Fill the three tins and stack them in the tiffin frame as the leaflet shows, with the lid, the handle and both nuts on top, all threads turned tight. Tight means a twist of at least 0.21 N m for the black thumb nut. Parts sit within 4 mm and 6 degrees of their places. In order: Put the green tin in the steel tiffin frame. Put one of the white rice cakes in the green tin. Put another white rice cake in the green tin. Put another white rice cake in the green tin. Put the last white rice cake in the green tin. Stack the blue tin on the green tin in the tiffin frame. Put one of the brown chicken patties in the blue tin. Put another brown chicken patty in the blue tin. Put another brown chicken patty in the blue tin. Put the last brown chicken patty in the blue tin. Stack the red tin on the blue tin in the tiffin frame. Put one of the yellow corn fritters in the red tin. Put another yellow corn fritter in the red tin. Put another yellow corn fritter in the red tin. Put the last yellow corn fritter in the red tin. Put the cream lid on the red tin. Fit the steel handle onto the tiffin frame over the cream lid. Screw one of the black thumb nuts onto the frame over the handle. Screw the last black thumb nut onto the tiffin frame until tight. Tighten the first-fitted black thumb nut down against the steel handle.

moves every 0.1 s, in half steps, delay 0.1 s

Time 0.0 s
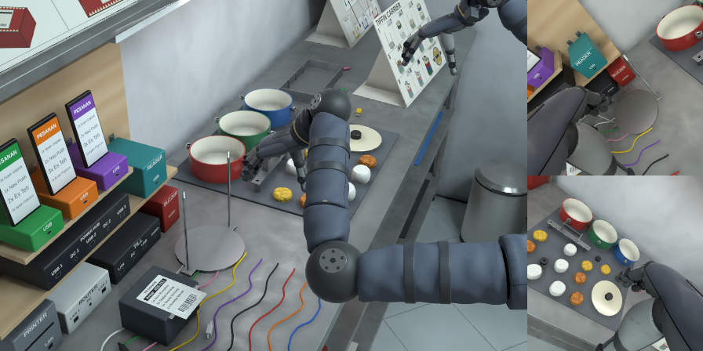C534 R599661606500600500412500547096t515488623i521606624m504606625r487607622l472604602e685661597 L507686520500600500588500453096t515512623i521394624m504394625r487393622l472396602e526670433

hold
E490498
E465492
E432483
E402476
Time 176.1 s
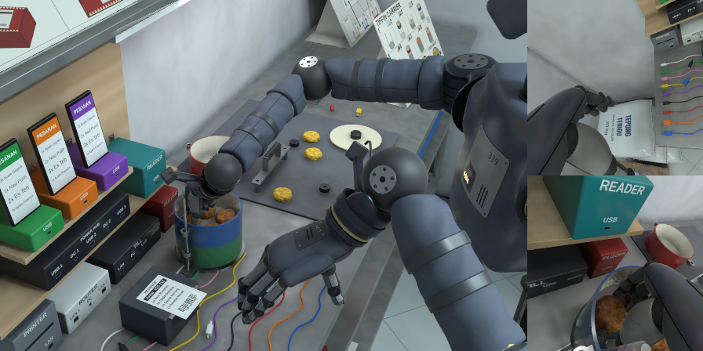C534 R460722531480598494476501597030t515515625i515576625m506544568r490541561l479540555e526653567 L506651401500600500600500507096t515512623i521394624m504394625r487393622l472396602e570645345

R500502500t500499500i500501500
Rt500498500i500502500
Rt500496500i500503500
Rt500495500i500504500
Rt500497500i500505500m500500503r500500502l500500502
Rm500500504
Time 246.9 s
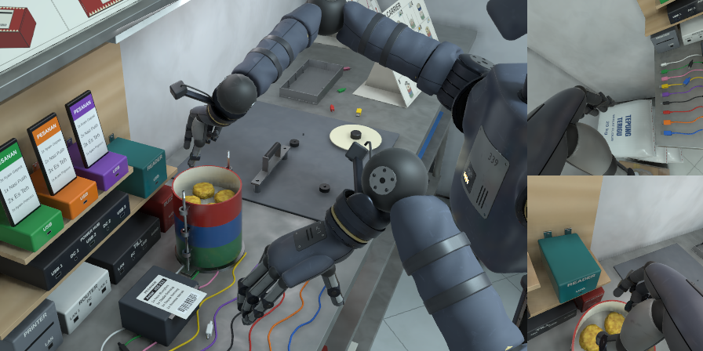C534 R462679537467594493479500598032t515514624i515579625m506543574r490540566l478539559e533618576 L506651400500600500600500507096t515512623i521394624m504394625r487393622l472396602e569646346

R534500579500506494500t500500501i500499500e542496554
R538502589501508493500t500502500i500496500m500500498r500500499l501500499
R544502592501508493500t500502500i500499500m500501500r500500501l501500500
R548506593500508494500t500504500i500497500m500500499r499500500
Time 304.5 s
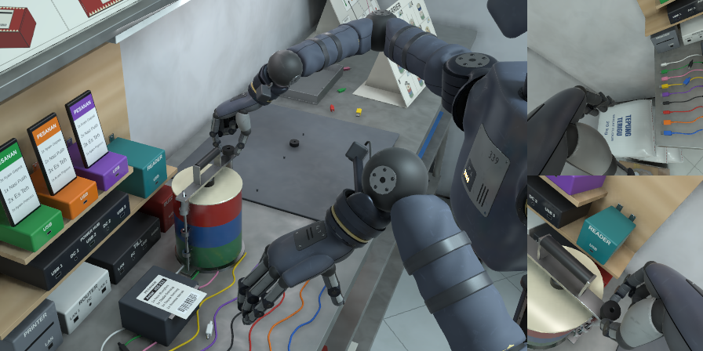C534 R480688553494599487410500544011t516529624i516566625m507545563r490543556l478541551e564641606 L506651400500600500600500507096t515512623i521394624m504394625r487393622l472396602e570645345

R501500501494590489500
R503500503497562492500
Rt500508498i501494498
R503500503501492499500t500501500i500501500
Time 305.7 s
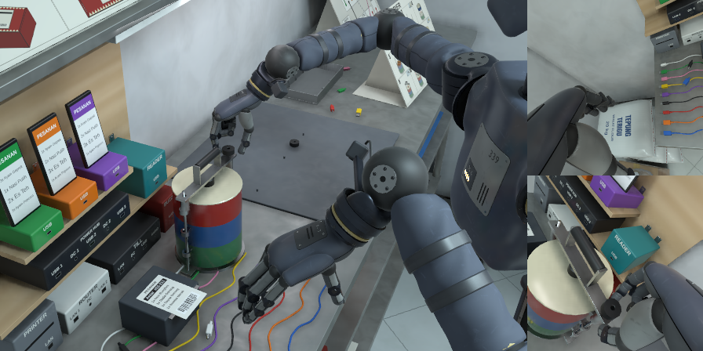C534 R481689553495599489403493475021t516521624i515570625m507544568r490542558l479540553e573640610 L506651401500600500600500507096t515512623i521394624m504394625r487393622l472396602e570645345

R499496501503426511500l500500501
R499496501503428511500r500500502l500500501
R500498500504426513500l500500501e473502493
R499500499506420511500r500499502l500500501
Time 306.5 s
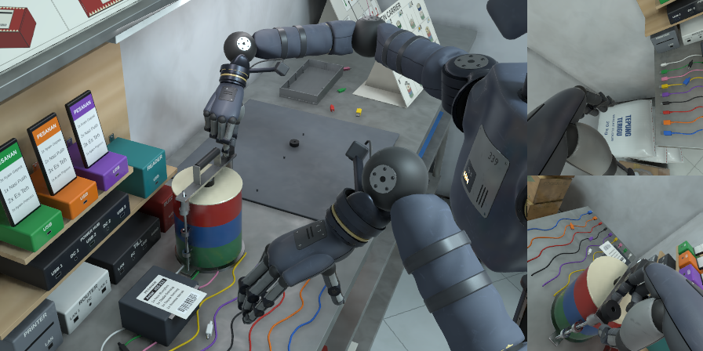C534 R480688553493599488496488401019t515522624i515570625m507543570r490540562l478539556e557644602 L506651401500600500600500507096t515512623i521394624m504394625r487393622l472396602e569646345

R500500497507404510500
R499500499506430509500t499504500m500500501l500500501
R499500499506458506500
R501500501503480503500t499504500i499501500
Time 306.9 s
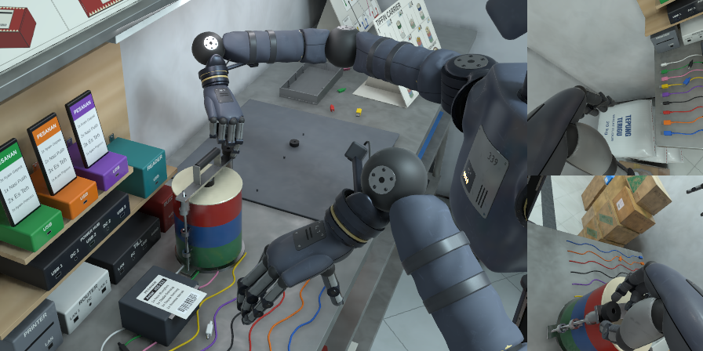C534 R480688553493599488549493413015t515527624i516571625m506543574r490540566l479539559e544645593 L506651400500600500600500507096t515512623i521394624m504394625r487393622l472396602e569646346

R501500501t500502499i500497500
Rt501507498i501492499m500500497r500501498l500500498
Rt501512496i501487497r500500497l501500497
Rt501513496i501488497m500500497r500500497
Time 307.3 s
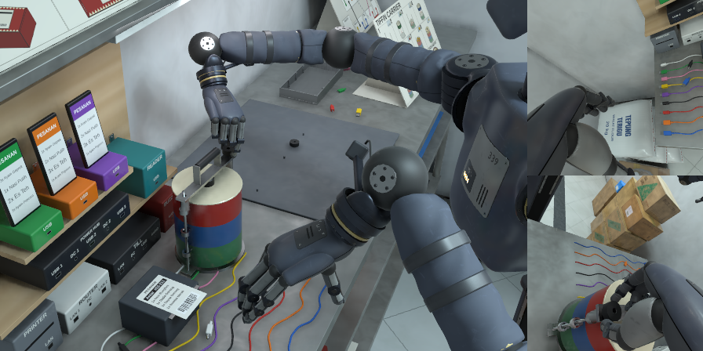C534 R480688553493599488551493414011t515529624i516567625m506543572r490540564l479539558e544645593 L506651401500600500600500507096t515512623i521394624m504394625r487393622l472396602e569646346

Rt501514496i501488497m500500497r500500497l501501498
R501498499m500500497r500500497l500500498
R501498496m500500497r500500497l500500498
Rm500500497r500500497l500500498
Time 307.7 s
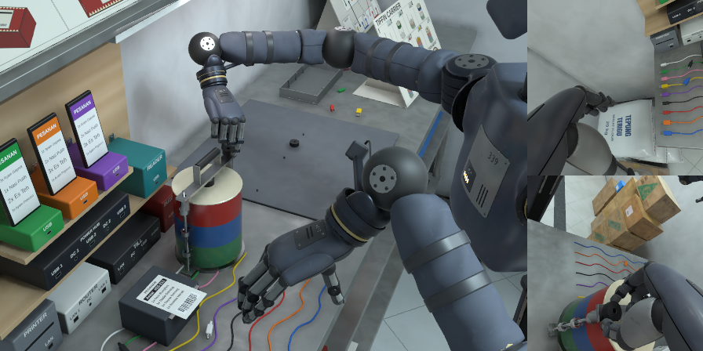C534 R480688553493599488551493414011t515529624i516566625m506543568r490540560l479540554e544645593 L506651401500600500600500507096t515512623i521394624m504394625r487393622l472396602e569646345

hold
Rt501515496m500500497r500501497l500501498
hold
R501498499500512497500
R501498499499528496500m500501498r499501499l500501499
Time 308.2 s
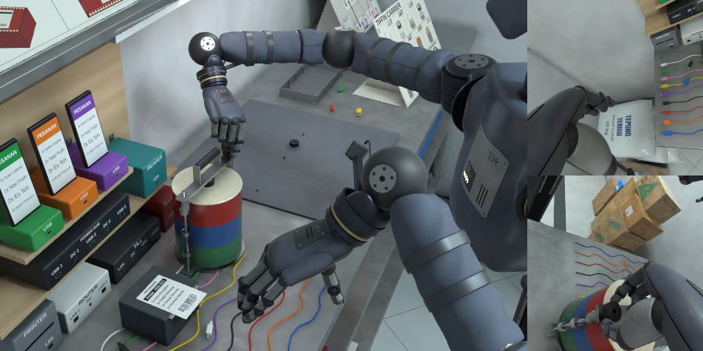C534 R480688553493599488548493413011t515529624i516566625m506543565r491541557l479541552e544645593 L506651401500600500600500507096t515512623i521394624m504394625r487393622l472396602e569646345

R501498499497554494500
R500498500494584492500e566496550
R500498500492600489500m500501499r500502499
R500498500492604489500
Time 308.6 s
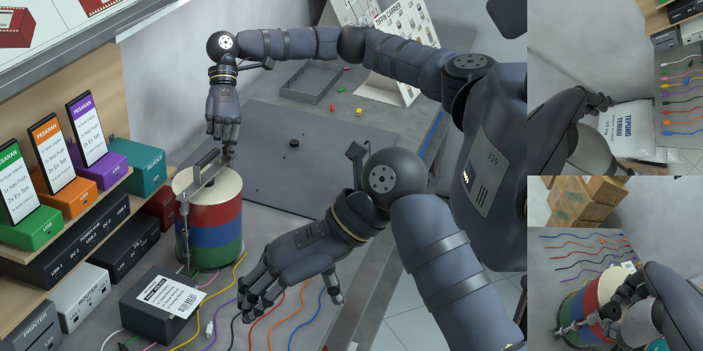C534 R481688553494599489493489401011t515530624i516567625m506545563r490542556l478542551e557645602 L507651401500600500600500507096t515512623i521394624m504394625r487393622l472396602e569646345

R500500500492598489500
R497500500493590490500t501512497
R497498500493584490500t501507498i501493498l500500499
R499498501493578493500t500504499i500496499m500500501
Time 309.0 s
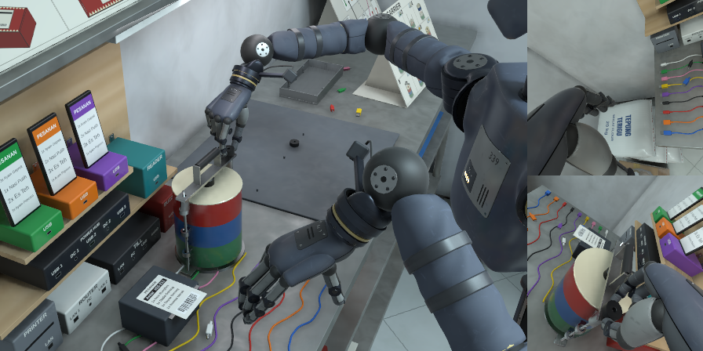C534 R481688553494599489431488429011t515530624i516568625m506545562r490543556l478542551e571642609 L507651400500600500600500507096t515512623i521394624m504394625r487393622l472396602e569646345

R499500501493574493500r500500501l501500500
R499500501494574491500l501500501
R499500501496574490500m500499501
R500500503494576491500t501506499i501494499e484494496
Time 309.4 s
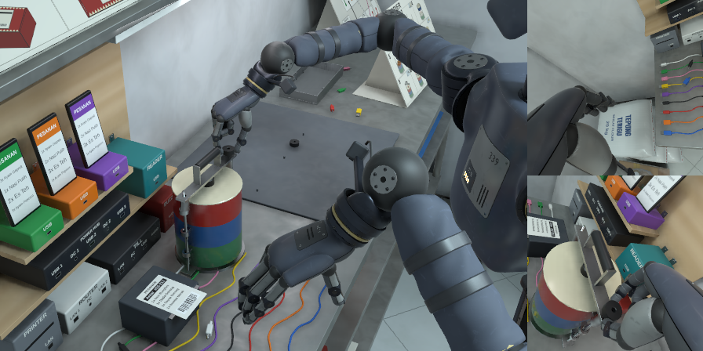C534 R481688553494599488403492476012t515530624i515568625m506545563r490543557l479542551e574641610 L507651400500600500600500507096t515512623i521394624m504394625r487393622l472396602e569646345

R499500504493582490500t501507499i501493499
R499500504494590489500m500500499r500500499
R500500503494598489500t499508498i500492498m500501499
R500502503493604487500t499509497l500500499
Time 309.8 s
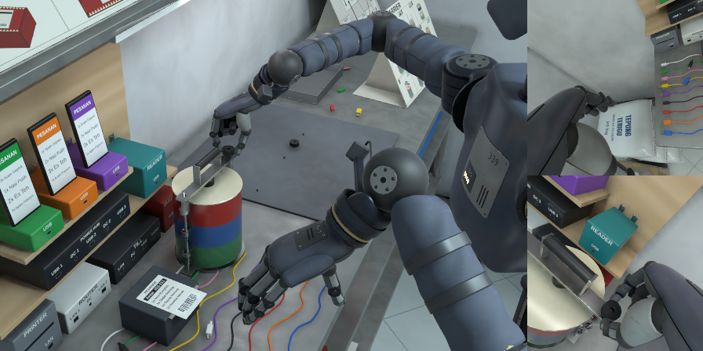C534 R481688553494599487409499541012t516529624i516567625m506545563r490543556l479542552e564642606 L506651400500600500600500507096t515512623i521394624m504394625r487393622l472396602e569646345

R500502503494592489500t499510497e424498460
R503500503497566492500
R503500503500532494500t500506499i501496500
R503500503500494497500t500501500i501500500
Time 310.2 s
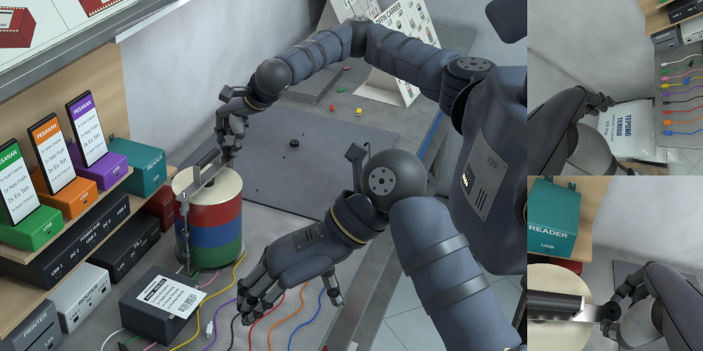C534 R480688553493599488440505580012t515528624i516566625m506545563r490543556l478542551e553642600 L506651400500600500600500507096t515512623i521394624m504394625r487393622l472396602e569647346

R503500503501458504500t501499500i500502500
R503502503504424510500t500498500i499503500
R501500501506404511500t500496500i500504500
R500498500507398513500t500497500i500502500
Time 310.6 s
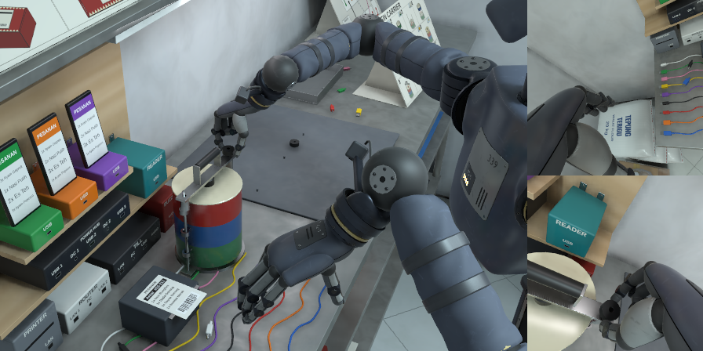C534 R481689553494599488410500543016t516526625i515570625m506545563r490543556l478542551e564642606 L506651401500600500600500507096t515512623i521394624m504394625r487393622l472396602e569647346

R500498497506400514500t500496500m500499505r500498504l500499503e565490526
R499498499504410513500m500498507r500499504
R500498500503420511500t499498500i499501501m500498508r500498507l501498506
R500500500503424511500m500500506l500499504
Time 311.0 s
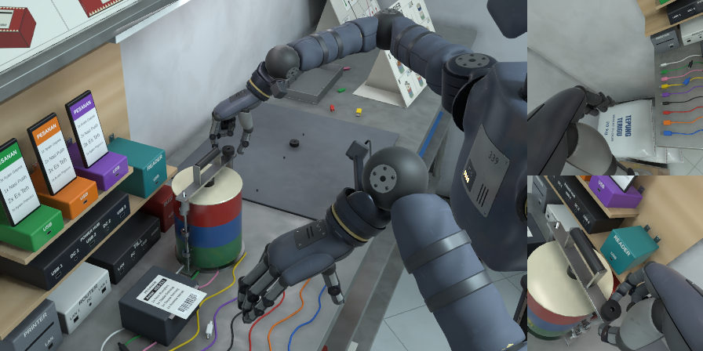C534 R481689553495599488403493476019t516522625i515571625m506543570r490541561l478540554e573641610 L507651401500600500600500507096t515512623i521394624m504394625r487393622l472396602e570646345

R499498501503426511500m500500502r500499505l500500503
R496496501503428511500m500500502r500500502l500500502
R497498500504426510500m500500502r500500502
R500500500506420511500
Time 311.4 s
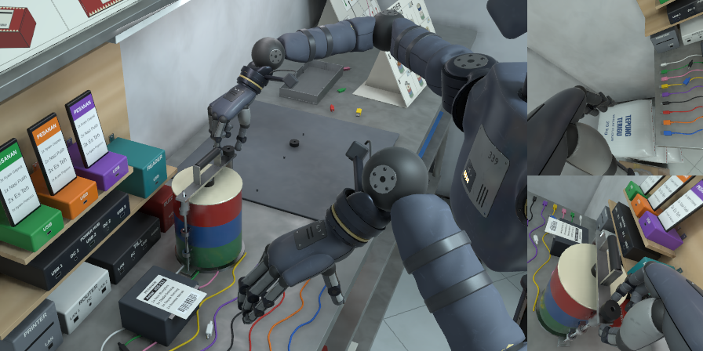C534 R481688553494599489431488429020t515522625i515572626m506543573r490540565l478539558e571642609 L506651401500600500600500507096t515512623i521394624m504394625r487393622l472396602e569646345

R499498499506414511500l501500501
R499500499506406511500e436508470
R499500499507400513500t500506500i500493500
R499498499507396513500
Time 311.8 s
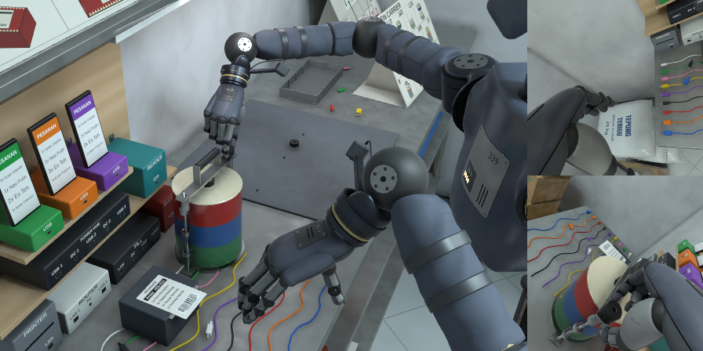C534 R480688553493599488494488401018t515523625i515570626m506543574r490540566l479539559e557644603 L506651401500600500600500507096t515512623i521394624m504394625r487393622l472396602e569646345

R500500497507400513500t500505500i500492500
R500500497506426509500t500505500i500497499
R501500499504456504500t500502500i501495499
R501500501504478501500t500508497i502490497m500500499r500500499l500500499
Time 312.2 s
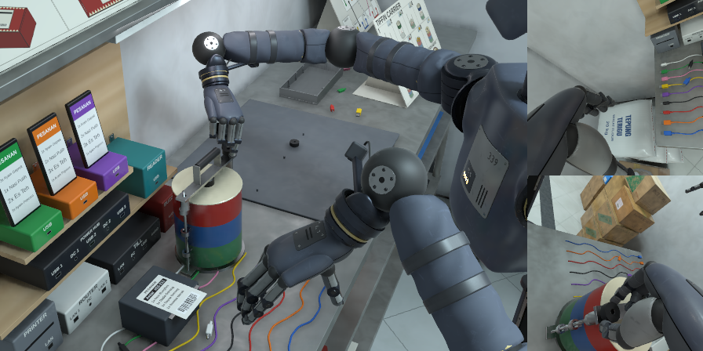C534 R480688553493599487548492413013t516527625i515565626m506543574r490540566l479539559e545646593 L506651400500600500600500507096t515512623i521394624m504394625r487393622l472396602e569646346

Rt500515496i502485496m500500497r500500497l500500497e492488494
R500500500t501517495i503483495
Rm500500497r500500497l501500498
Rm500500497r500500497l501501498
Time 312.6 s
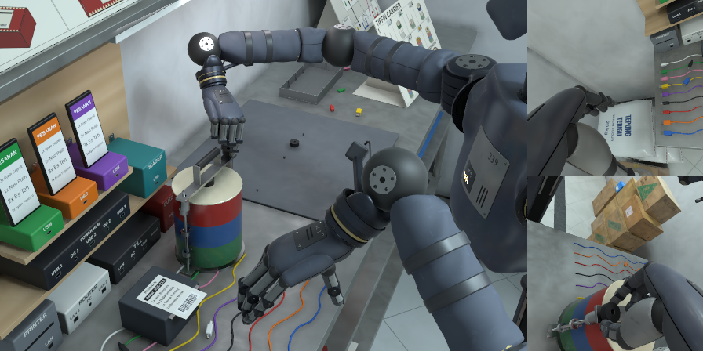C534 R480688553493599488551493414011t515528624i516564626m506543571r490540563l479540556e543644592 L506651400500600500600500507096t515512623i521394624m504394625r487393622l472396602e569646346

Ri502484495m500500497l500501498
Rm500500497r500500497l500500498
R501500501m500500497r500500497l500500498
R501500504
Rm500500497r500501498l500501498
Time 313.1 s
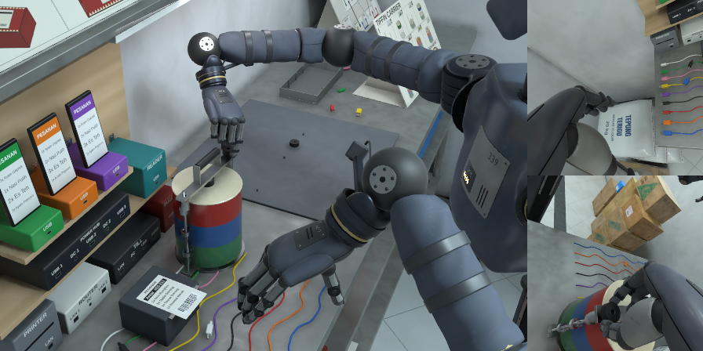C534 R480688553493599488551493414010t515528624i516564626m507544566r491540558l479540553e543644592 L506651400500600500600500507096t515512623i521394624m504394625r487393622l472396602e569646346

hold
hold
R501500504499516499500m500501498r499501499l500501499
R501500504497536497500
R501500504496564493500
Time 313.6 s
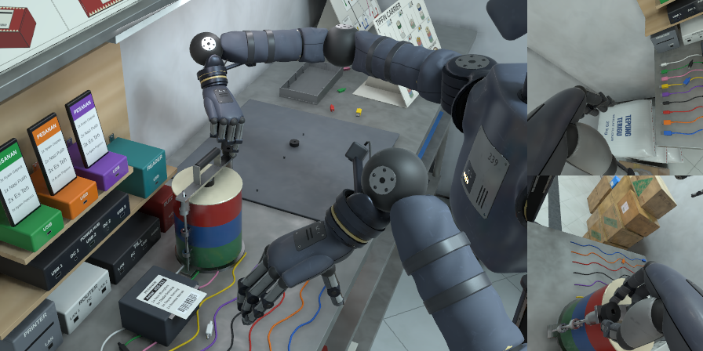C534 R480688553493599488540492409011t514529624i516564626m507544563r490542557l478542551e546645595 L506651400500600500600500507096t515512623i521394624m504394625r487393622l472396602e569646346

R501500504494590489500t504516496r500501499
R501500504493604487500
R501500504493606487500
R501500504493598490500e578482538
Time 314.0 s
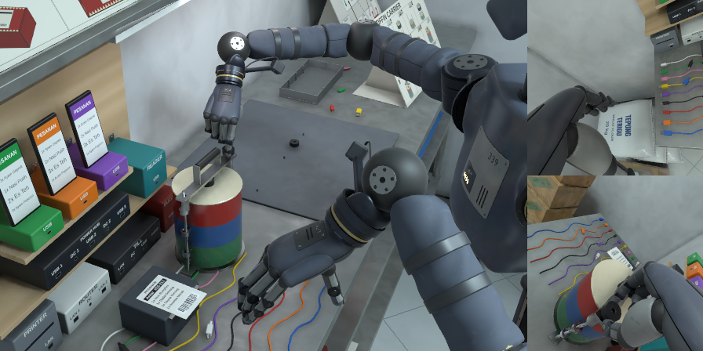C534 R480688553494599489469488406010t514530624i516565626m507545563r490542556l478542551e563644605 L506651400500600500600500507096t515512623i521394624m504394625r487393622l472396602e569646346

R501500504493590490500t505514496i502482494r500501499
R501500504492582491500
R500500503493576493500
R503502503494574491500
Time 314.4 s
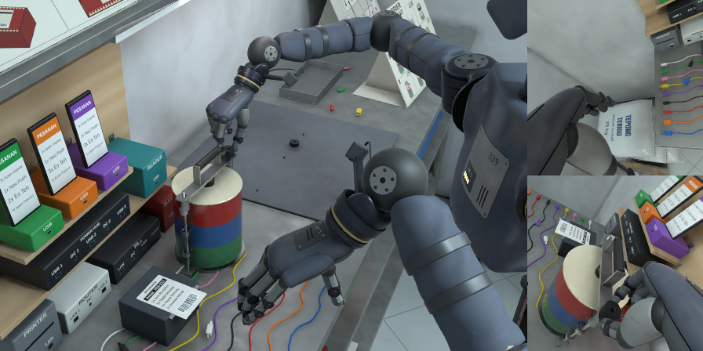C534 R480688553494599488419488442010t516530624i515566626m507545563r490543556l478542551e573641610 L506651400500600500600500507096t515512623i521394624m504394625r487393622l472396602e569646345

R504502501496574490500
R503500503496576490500
R501500501494576491500t501513496
R501500501494584491500
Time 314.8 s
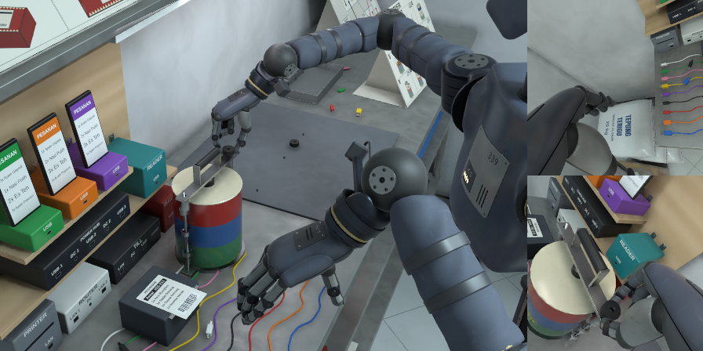C534 R480688553494599487400494495010t517530624i515565626m507545563r490543556l478542551e573641610 L506651400500600500600500507096t515512623i521394624m504394625r487393622l472396602e569646345

R501502501494594489500e448500481
R501502501494600486500
R501500501494604486500
R504500501496586490500
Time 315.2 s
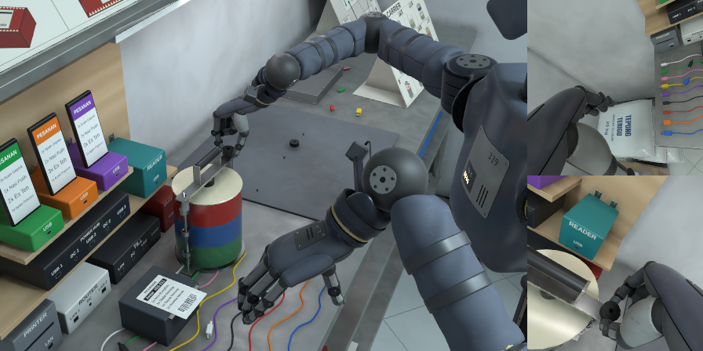C534 R480688553493599487423503563011t516528624i515564625m507545563r490543556l478542551e559642603 L506651400500600500600500507096t515512623i521394624m504394625r487393622l472396602e569646346

R504500501497556492500i502486496e455494474
R504500501499518496500t501507499i501494499
R504500501501484501500t501500500i500501500
R504500501504446504500t501499500i500502500
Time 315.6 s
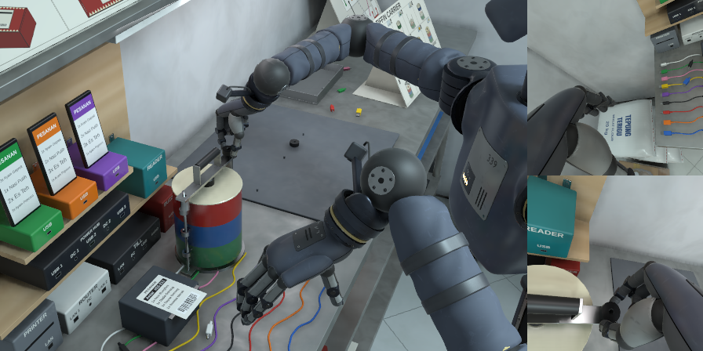C534 R480688553493599488436505577013t517527625i516564625m507545563r490543556l478542551e554641601 L506651400500600500600500507096t515512623i521394624m504394625r487393622l472396602e569646346

R503500500506414508500t500498500i500503500
R500500500506400511500t499497500i500503500
R500498500506396514500t498495500i500505500m500499504r500499502l500499501
R500498500504404513500i500505500m500499506r500498506l501498505
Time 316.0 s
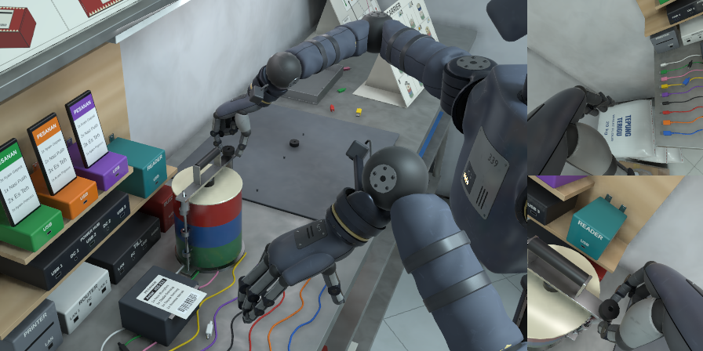C534 R481689554495599488402497519018t517523625i515569625m507544564r490543556l478542551e569641608 L506651401500600500600500507096t515512623i521394624m504394625r487393622l472396602e569646346

R499498499504414513500t499498500i500503500m500500506r500499505l500498504e538488516
R499498499504422513500m500500506r500499503l501498504
R499496501503424511500t499500500i500499500m500500505r500498504l501498503
R499498501503426511500m500500504
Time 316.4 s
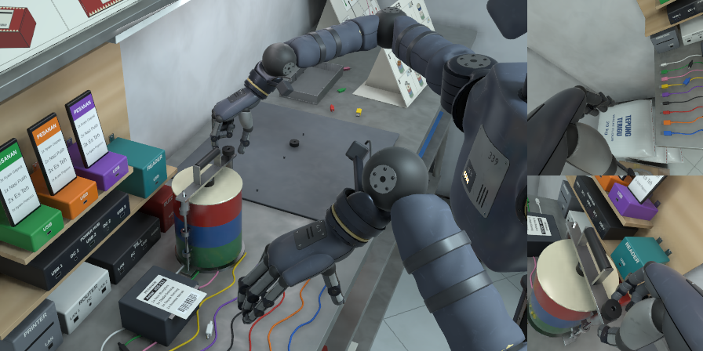C534 R481689553495599489409491459021t516521625i515572625m507543572r490540562l479539556e574640610 L506651400500600500600500507096t515512623i521394624m504394625r487393622l472396602e569646345

R496496501503428511500l500500502
R497498500503424511500r500500502
R499500499506418511500
R499498499506412511500r500501501l500501501
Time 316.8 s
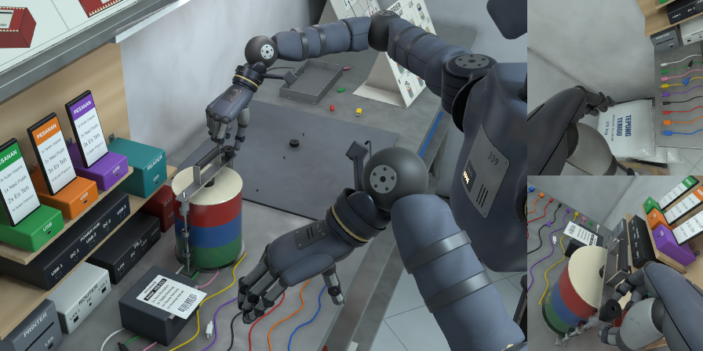C534 R481689553494599489447487416021t515521625i515572626m507544574r490539565l479538558e568642608 L506651401500600500600500507096t515512623i521394624m504394625r487393622l472396602e569646345

R500498500506404511500
R500500500507398513500t500507500i500495500
R499502499507396513500e415506446
R499500499506408511500t500507500i500494500
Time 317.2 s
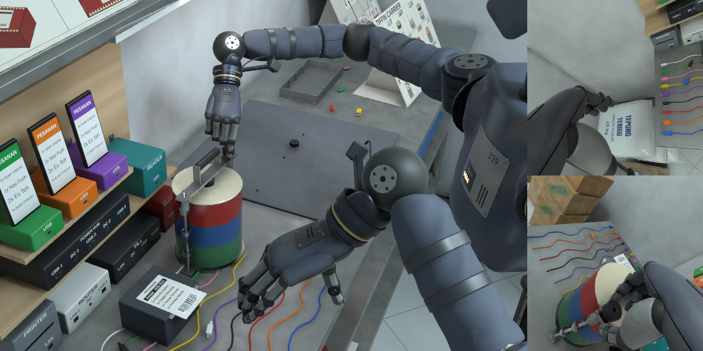C534 R481689553493599488520489403015t515526625i515569626m507544574r490540566l479539559e551645599 L506651401500600500600500507096t515512623i521394624m504394625r487393622l472396602e569646345

R499498499506434509500t500506500i500499500
R500498500506462506500t500502499i500498499
R501500501504484501500t500508498i501492498m500500499r500500499l500500499
Rt501514495i502486496m500500497r500500497l500500497
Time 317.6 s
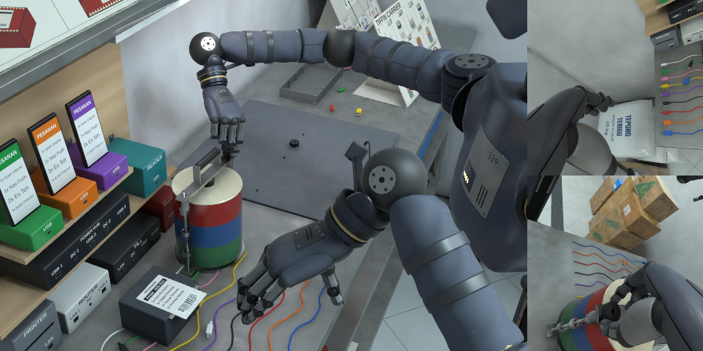C534 R480688553493599488551493414011t516529625i515566625m507544574r490540565l479539559e544645593 L506651401500600500600500507096t515512623i521394624m504394625r487393622l472396602e569646345

R500500500t501516495i502484496l501500497
Rt501516495m500500497r500500497
R501498501500508500500m500500497r500500497l501501498
R501500501499522499500m500500497l500500498
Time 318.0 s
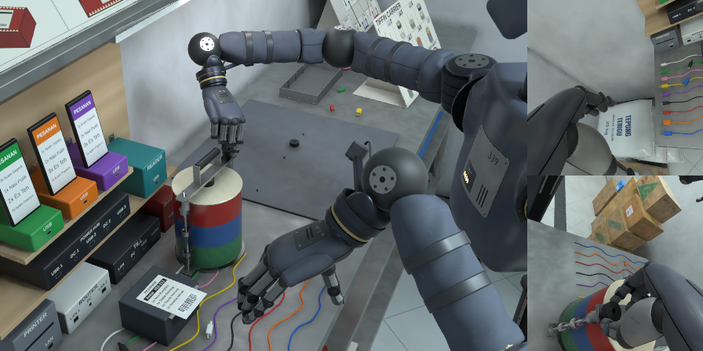C534 R480688553493599488549493413010t515530624i515565625m507544570r490540562l479540556e544645593 L506651400500600500600500507096t515512623i521394624m504394625r487393622l472396602e569646345

R501500501497546494500i502485495m500500497r500500497l500500498e535494530
R500500503496576490500m500500497l500500498
R500500503494596489500m500500497r500501497l500501498
R500500503492604489500
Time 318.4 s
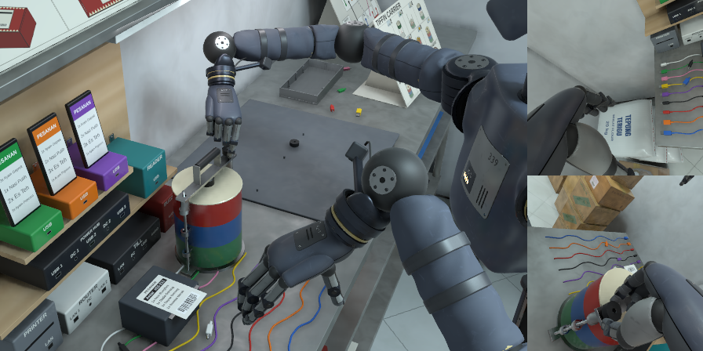C534 R481689553494599490500489401009t515531624i515566625m507544566r491540558l479540553e556644602 L506651400500600500600500507096t515512623i521394624m504394625r487393622l472396602e569646346

R500500503492602489500t502514496m500501497l500501498
R500500503493594490500r499501499
R500500503494586491500
R500500503493580493500
